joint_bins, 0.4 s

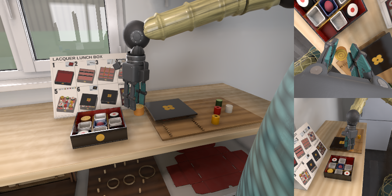R joints 120 8 74 104 -67 -69 43, 596 220 124, 8 7 -99, 71 -70 0, 38. Torso joints 526. Base. Camera 29 233 356, 93 -10 -36, -11 -99 -3

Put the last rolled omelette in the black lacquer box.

122 101 134 107 129 127 115 77 127 128 128 128
